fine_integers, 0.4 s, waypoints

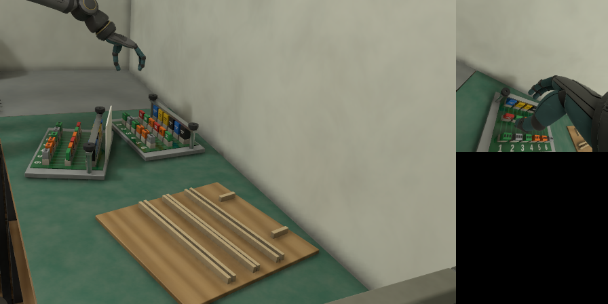R 635 132 193, 15 3 -99, 93 -35 13, 53, tips 13 7 104, 20 72 105, 5 72 105. Base. Camera 185 -1341 590, 45 80 -39, 89 -45 11
63477,13157,19258,25224,17490,2191,5256,1262,672,10402,2016,7180,10512,492,7196,10520,0,0,0

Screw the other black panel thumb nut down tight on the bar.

done
